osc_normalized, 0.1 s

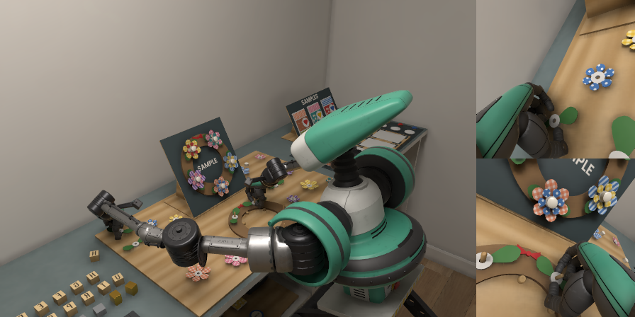R 490 -101 15, 2 0 -100, 96 -28 1, 7, tips 18 30 106, 18 61 108, 6 43 71, -10 41 64, -21 39 57. L 741 317 5, 2 -1 -100, -76 65 -2, 18, tips 16 -24 106, 17 -70 107, 7 -44 75, -10 -40 66, -22 -39 60. Base. Camera -290 842 829, 60 -66 -45, -75 -67 -2

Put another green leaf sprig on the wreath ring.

[0.000, 0.000, 0.000, 0.000, 0.000, 0.000, 0.88, 0.000, 0.000, 0.000, 0.000, 0.014, 0.005, 0.000, 0.000, 0.000, 0.000, 0.000, 0.000, 0.000, 0.000, 0.000, 0.000, 0.000, 0.000, 0.000, 0.000, 0.000, 0.78, 0.000, -0.006, 0.000, 0.003, 0.009, 0.000, 0.000, 0.000, 0.000, 0.000, 0.000, 0.000, 0.000, 0.000, 0.000, 0.000, 0.000, 0.000]
